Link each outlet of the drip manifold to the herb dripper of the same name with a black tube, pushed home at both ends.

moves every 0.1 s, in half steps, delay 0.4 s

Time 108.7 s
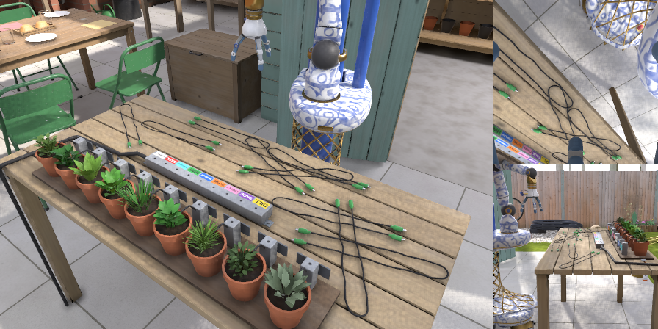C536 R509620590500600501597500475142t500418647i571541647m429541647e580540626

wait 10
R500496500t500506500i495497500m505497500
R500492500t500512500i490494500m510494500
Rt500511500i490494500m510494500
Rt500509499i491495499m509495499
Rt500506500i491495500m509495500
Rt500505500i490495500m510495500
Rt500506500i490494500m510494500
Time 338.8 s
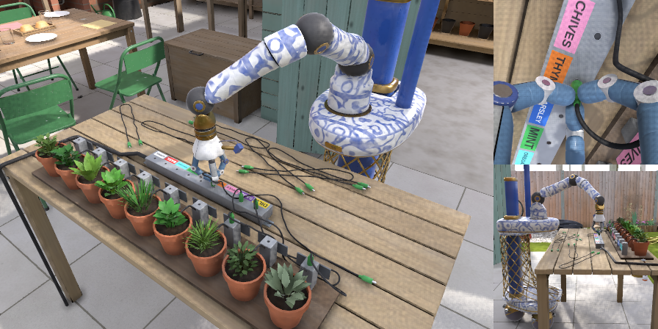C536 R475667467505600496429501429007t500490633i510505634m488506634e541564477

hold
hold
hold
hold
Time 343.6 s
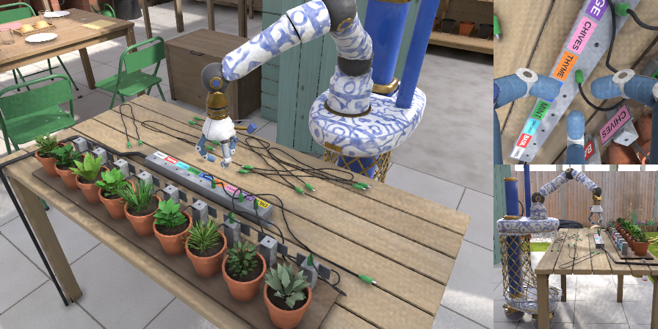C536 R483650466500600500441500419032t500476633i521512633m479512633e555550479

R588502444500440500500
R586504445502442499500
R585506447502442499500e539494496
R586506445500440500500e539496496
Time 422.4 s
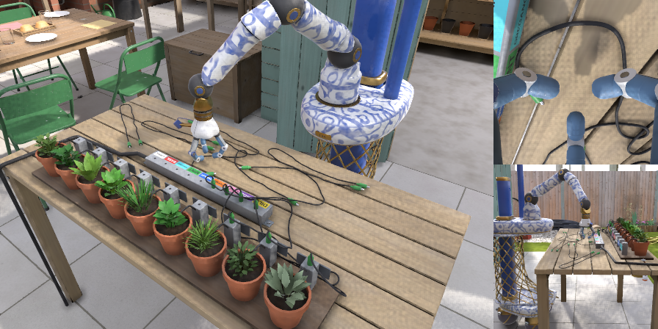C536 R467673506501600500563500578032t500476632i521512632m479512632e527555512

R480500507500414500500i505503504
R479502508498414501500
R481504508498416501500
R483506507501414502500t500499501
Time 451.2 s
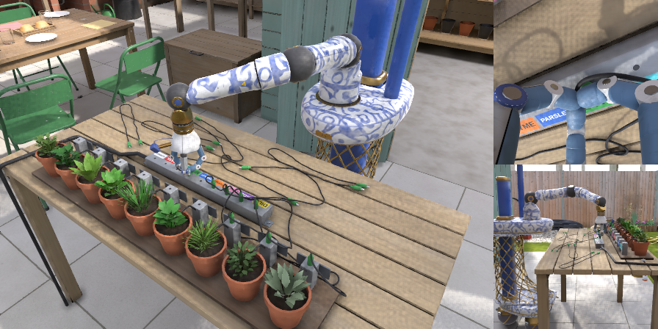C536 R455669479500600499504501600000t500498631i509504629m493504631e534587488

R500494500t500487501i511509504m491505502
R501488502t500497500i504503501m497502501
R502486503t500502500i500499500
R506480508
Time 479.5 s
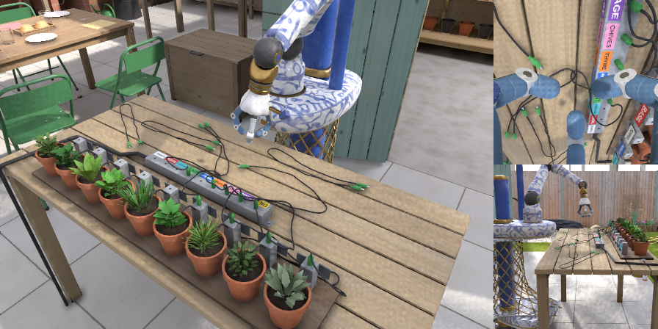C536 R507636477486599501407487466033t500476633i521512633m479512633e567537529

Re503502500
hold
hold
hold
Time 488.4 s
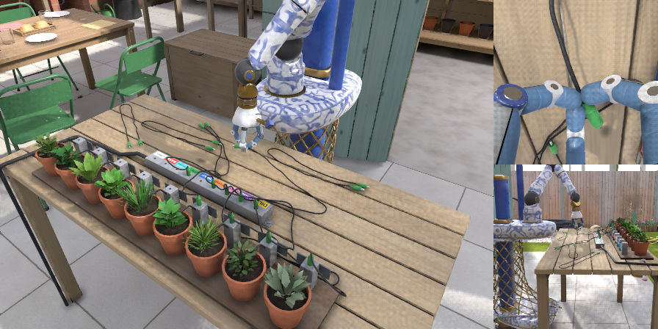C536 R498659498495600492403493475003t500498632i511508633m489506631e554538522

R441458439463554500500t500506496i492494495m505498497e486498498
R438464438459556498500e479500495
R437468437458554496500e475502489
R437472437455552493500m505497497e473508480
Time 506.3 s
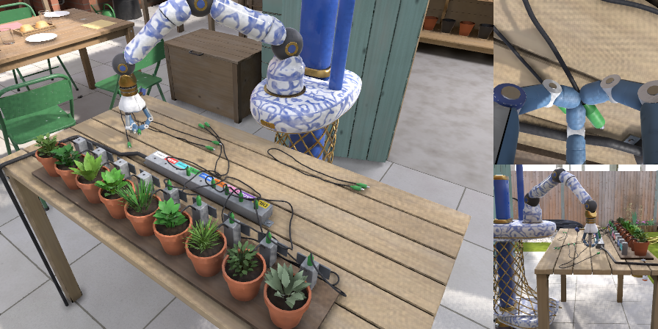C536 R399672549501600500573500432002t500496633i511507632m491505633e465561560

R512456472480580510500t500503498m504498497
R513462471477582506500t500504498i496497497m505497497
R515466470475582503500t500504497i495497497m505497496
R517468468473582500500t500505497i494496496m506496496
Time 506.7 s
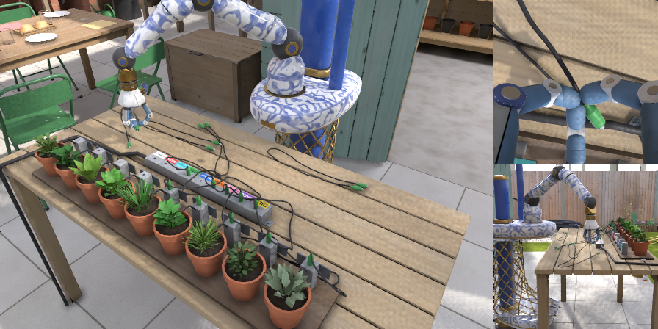C536 R400664546496600496554498416002t500496633i511507632m491505633e471553559

R514472468470580499500t500505496m507496495
R513476466469580498500t500506496i493496495m508495495
R516478467467578494500
R516480467463576492500
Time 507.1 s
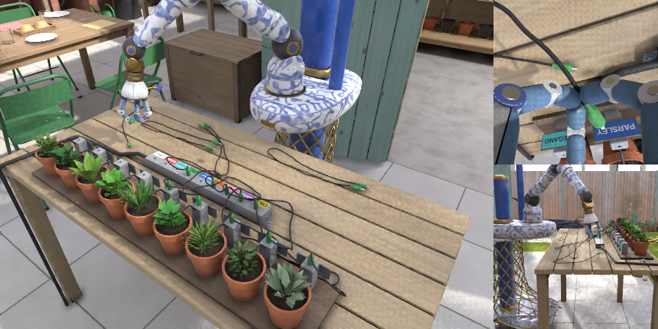C536 R403656539484598484495483402002t500496633i511507632m491505632e479544557

R516484467460576489500e524480503
R514486465459574488500
R514486465456572487500
R514488465454572484500
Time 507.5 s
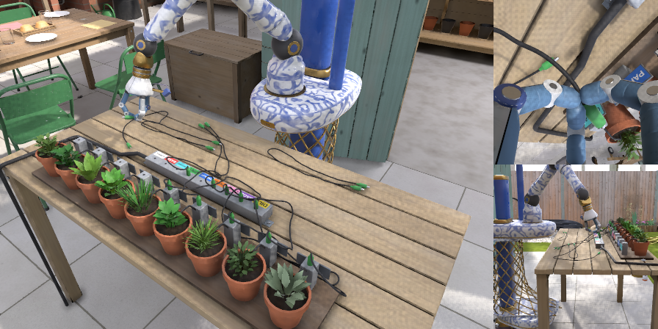C536 R406650531473593474441463429002t500497633i511507632m491505633e485538557

R516490467452570481500
R514492465452566481500
R516494467449564480500
R516498467446562477500
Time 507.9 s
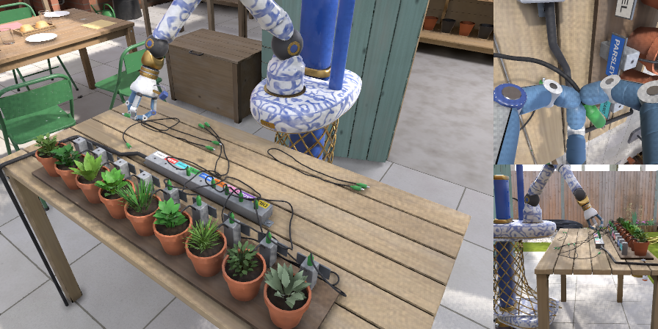C536 R408648524464586465413455478002t500497633i511507632m491505633e488535559

R513500466445560475500
R512502465444560474500
R513506466440558472500
R513510466439556470500
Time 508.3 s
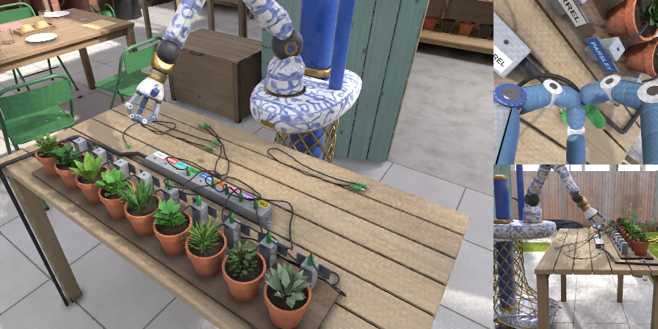C536 R411646517455577455413472539002t500497633i511507632m491505633e488534566

R513514466438552468500
R514520468438548468500
R512530469437546467500e451544503
R512542472437542467500e439558507
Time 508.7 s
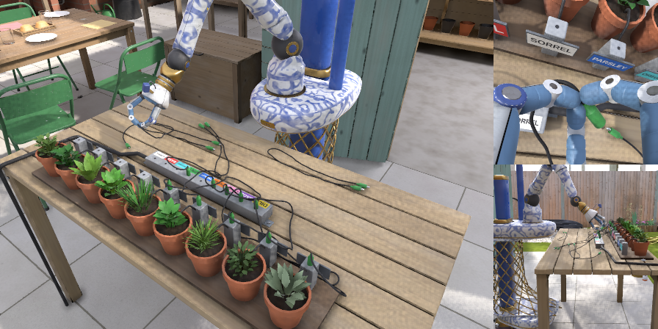C536 R414646509447566447438513578002t500497633i511507632m491505633e487535561

R508544480458526479500e448556500
R505542487e467544492
R503526493t500504497i495497497m506496496
R502508499t500503498i497498498m504497497
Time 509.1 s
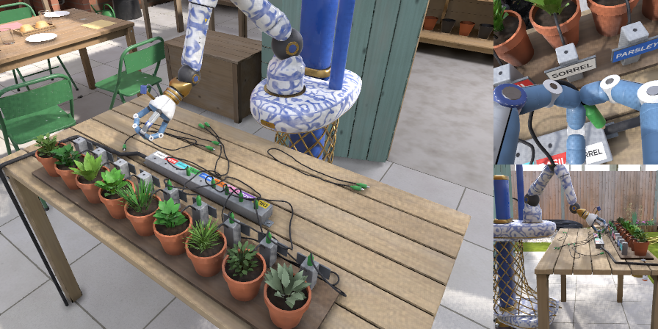C536 R417651501439553441479561576002t500497633i511507632m492505633e480542559

R501500502
hold
hold
hold
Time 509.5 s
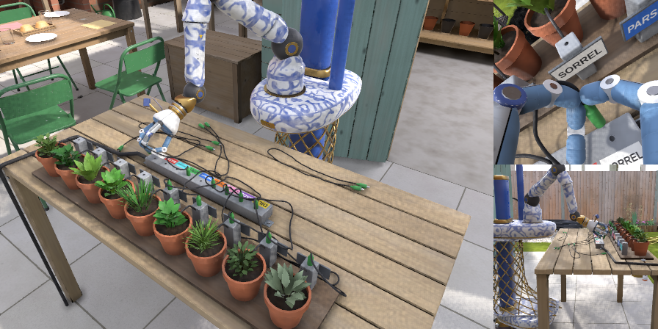C536 R418659498437547439494576565002t500497633i511507632m491505633e472551559

R502502503
R505504506
R505506506
R505506506
R503508508
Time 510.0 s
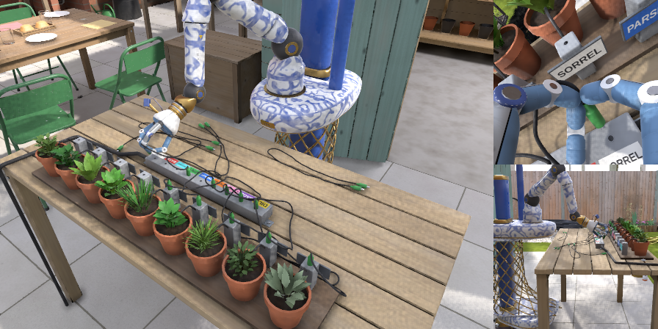C536 R418659498437547438493576565002t500496633i511507632m491505633e472551559

R502508506
R502508503
R503510500
R502510499
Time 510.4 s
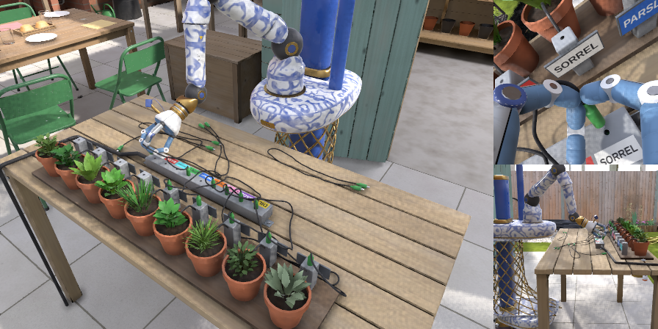C536 R419661500437547438493576565002t500496633i511507632m491505633e471552559

R500508497
R500508497
R502508499
R502508499
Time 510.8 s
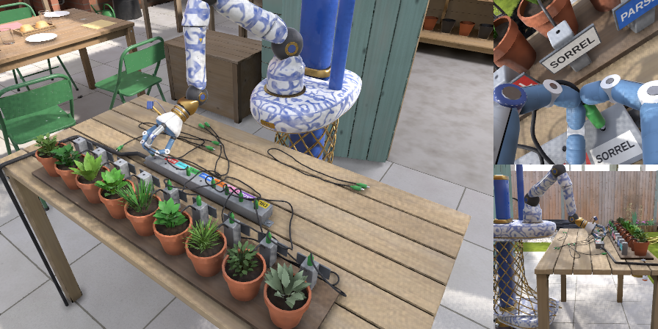C536 R420663500437547438493576565002t500496633i511507632m491505633e470554559

R500508497
R502508499
R500498503t500504497i495497497m505497496
hold
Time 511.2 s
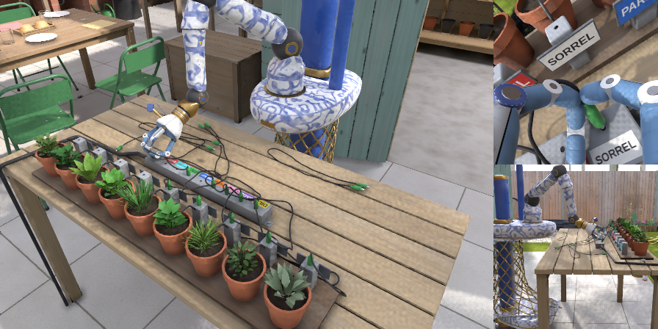C536 R420664499437547438493576565002t500496633i511507633m491505633e469556558

hold
hold
hold
hold
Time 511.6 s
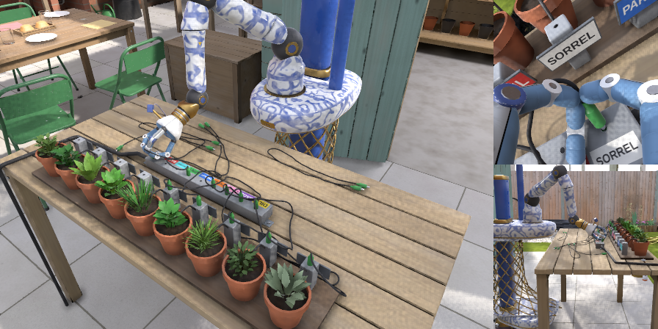C536 R420664499437547438493576565002t500496633i512506633m492505632e469556558

R501502502t500503498i497499498m503498498
hold
hold
Rt500504497i496498497m504498498
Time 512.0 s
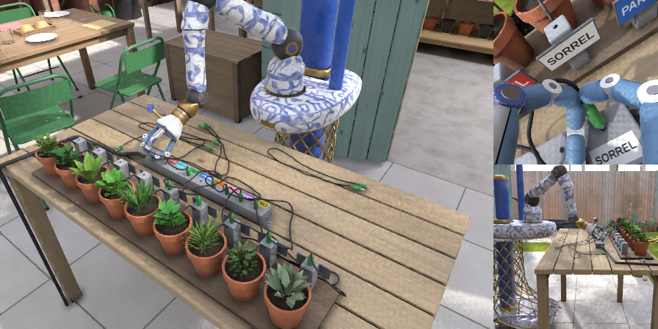C536 R420664499437547438493576565002t500496633i511506633m492505632e469556558

Rt500505497i495498497m505497497
Ri494497496
Rt500506496m506497496
Ri493497495
Rt500506495i492496495m507496495
hold
R501502502505502494500t500505496i494497496m505497496
R504502502517500483500t500505497i495498497m504498497e527468486
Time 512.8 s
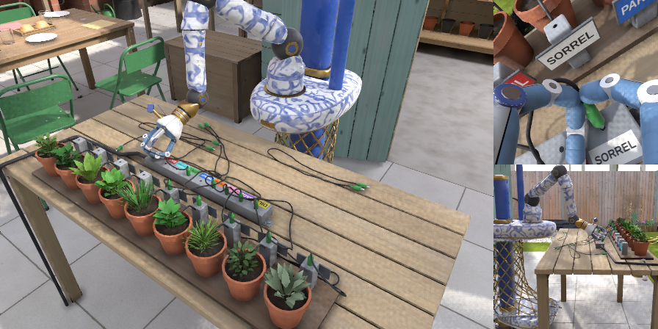C536 R420665499437547438493576565001t500496633i511506632m492504632e469556558

R505500504524500475500t500504497m504498498
R506500505526500474500i496499497m504498498e542458480
R506500505526500474500t500504497m503498498e539466479
R505500504526500474500t500504498i496499498e533472484
R505500504526500474500i496500498m503499498
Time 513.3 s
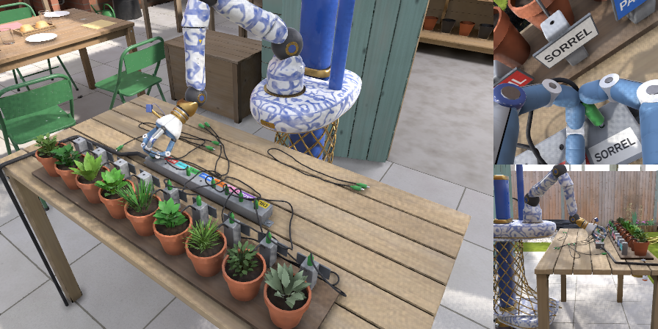C536 R420665500441557443499570571001t500496633i511505632m492504632e474550556

R505502504526500474500
R505504506526500474500
R505506506526500474500e484508519
R505506506527500473500i497500499m503499499
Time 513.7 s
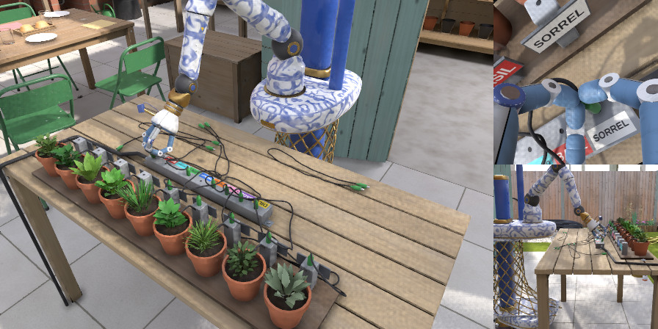C536 R421665501452574453510557581002t500495633i512505632m492504632e480545553

R502508506527500473500t500503498
R501510502525500473500e462538515
R500512500525500473500e458548510
R497514500526500474500e458556500
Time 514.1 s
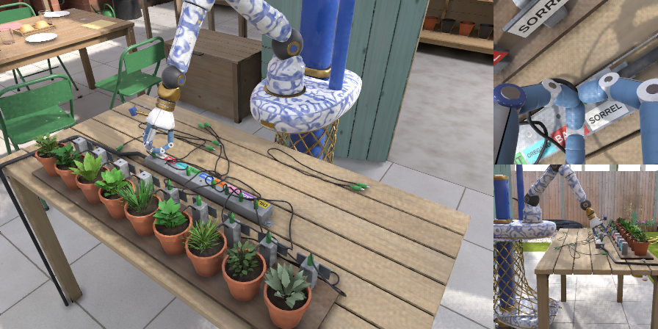C536 R423665503470591471520536591002t500496633i512504632m492504632e478545556

R499514498526500474500e460562489
R500514500518500480500e472548488
R500512500507500490500e485526493
Re493512497
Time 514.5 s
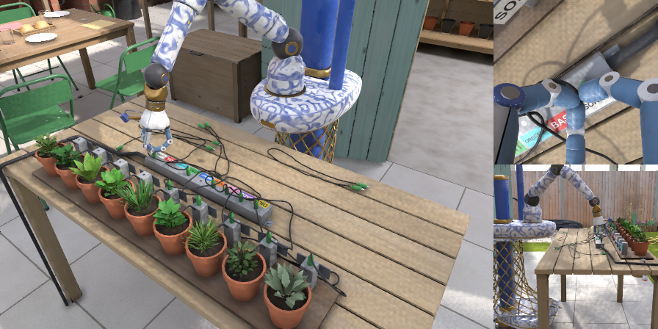C536 R424666504487598487525516596002t500496632i513504632m492505632e472551558

hold
hold
R500512500t500507496i490497496m508495495
R500514500t500511493i486494491m512492490
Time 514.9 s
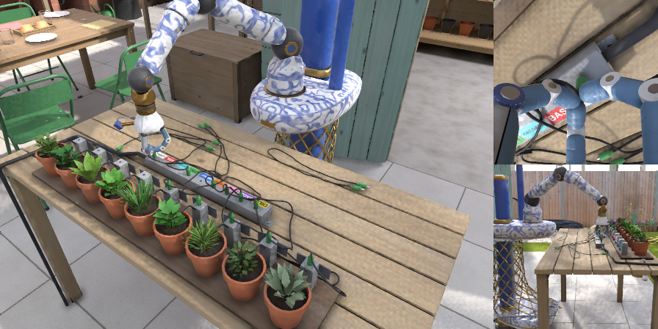C536 R424667504500600500526500597002t500496632i513505632m492505632e467559557

R500516500i485494491m513492490
R502520499t500511492i484493490m513492489
R501522502t500512492m514491489
R501526502t500512491i483492489m515491488
R501528502m515491487
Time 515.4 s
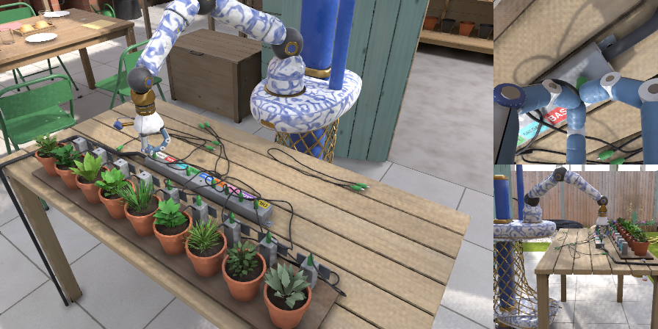C536 R424667504500600500526500597002t500496632i513505631m492505632e467559557

R501530502t500513491i482492488m516490487
hold
Rt500514490i481491487m517489486
Ri480491486m518489485
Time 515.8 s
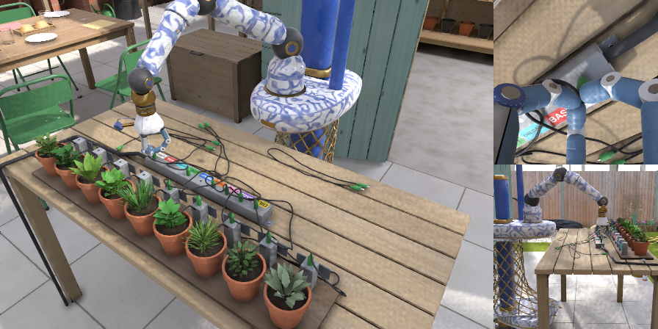C536 R424668504500600500526500597002t500496632i513505631m492505632e467560556

hold
Rt500515489i479490485m519488484
R502520499t500511491i482492487m515490486
R502514499t500498497i493498495m504497495
R503508500t500484501i504504500m491504500
R502502499t500480503i508507502m487507502
R500496497t500479503i509509503m486509503
R499492498t500485501m492505502
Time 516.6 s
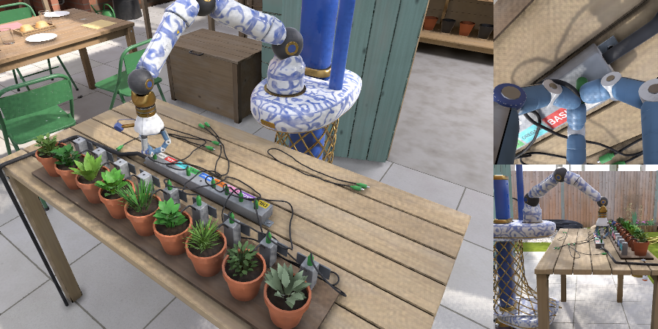C536 R424668504500600500526500597002t500496631i513505631m492505631e467560556

R498490501t500491500i502502501
R501488502t500495500
R505482506t500498500i499499500
R508476511t500501500
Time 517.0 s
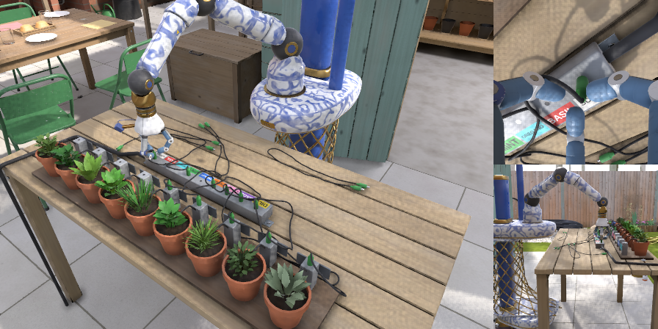C536 R424668504501600500526500597027t500478633i519511632m482510632e467560557

R509472516500506500500t500504500
R508470521500514500500t500506500e509480526
R503470528500536500500e508480529
R494470536500564500500t500503500e508480531
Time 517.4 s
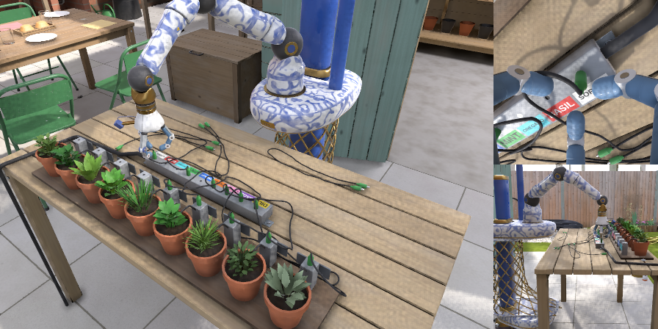C536 R424665505501600500526500597037t500470633i521513633m479512633e468558558

R491476539502580499500e505484528
R486484539500586497500e503490525
R482492537499588498500e499498526
R480498537500586500500e498500518
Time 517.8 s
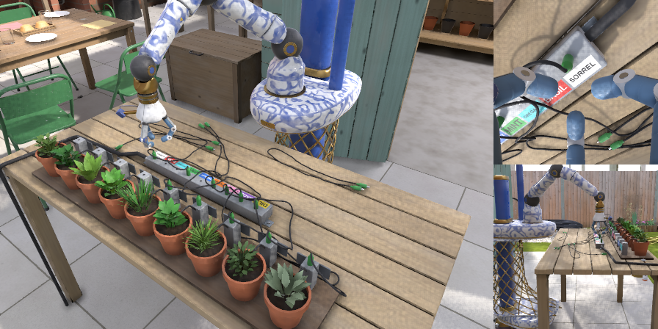C536 R426659509500600500539500592033t500475633i521512633m479512633e470553563

R478500535502586499500e497502517
R477502534500586500500e494504516
R477506534500586500500e493508517
R476508535500586500500e491512519
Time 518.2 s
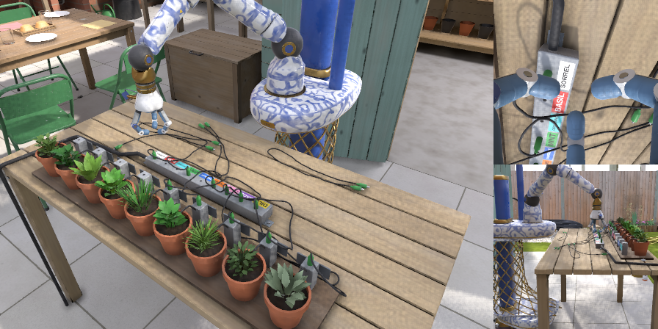C536 R423655518500600499586500550033t500476633i521512633m479512633e471550569

R474510533500588500500e490512514
R474514533500588500500e492512513
R478518531500586500500e491514511
R476520532500586500500e488518514
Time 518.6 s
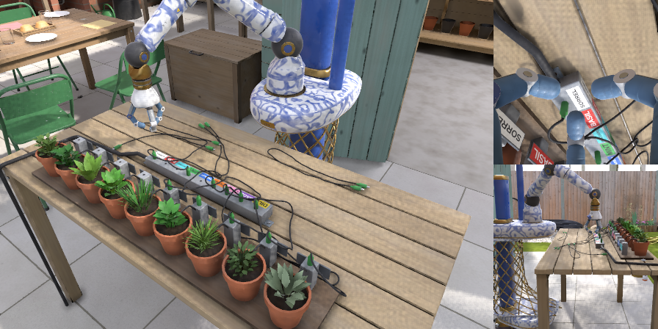C536 R418655526500600500599500487033t500476633i521512633m479512633e470551573

R475522530500586500500e487518509
R477528529499586498500e485522510
R481528521500568500500e486522508
R486526515500540500500
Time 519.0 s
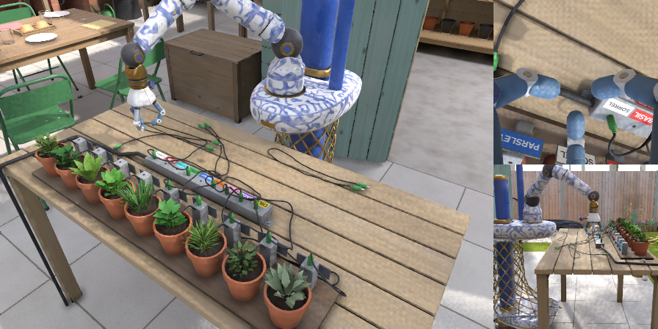C536 R412659534500600500564500423033t500476633i521512633m479512633e467555577

R493518507500518500500
R500510503500506500500
hold
R500498500
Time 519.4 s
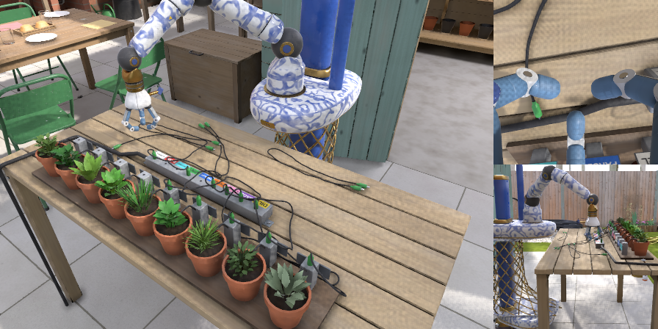C536 R408664539501600500517500402033t500476633i521512633m479512633e465558579

hold
hold
B501499500
B505490500
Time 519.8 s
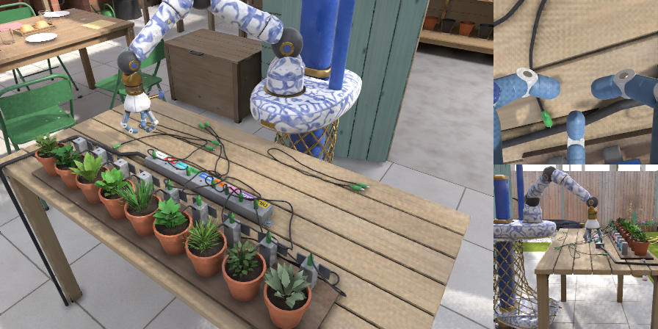C536 R407667540501600500509500400032t500476633i521512633m479512633e464560578

B512477500
B518467500
B519466500
B513476500
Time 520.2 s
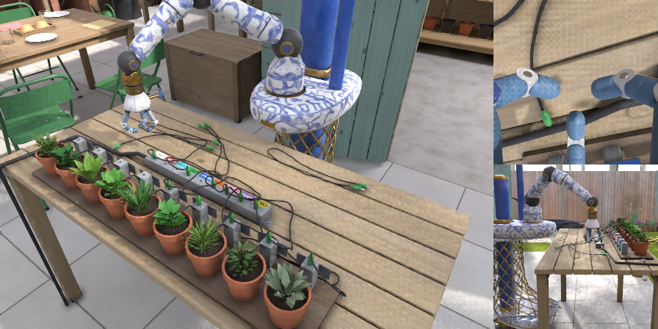C536 R407666540501600500509500400032t500476633i521512633m479512633e462560579

B505490500
hold
hold
hold
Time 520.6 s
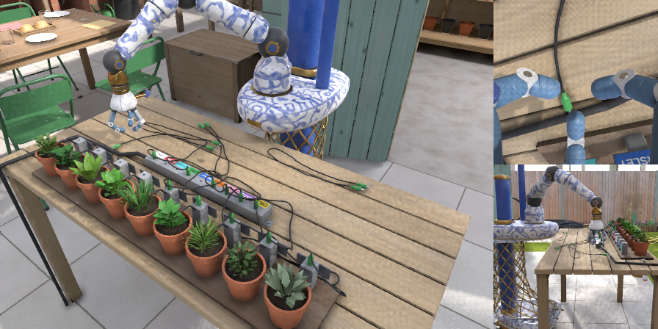C536 R393667542501600500509500400032t500476633i521512633m479512633e450560581

hold
hold
R501502502
R505516506
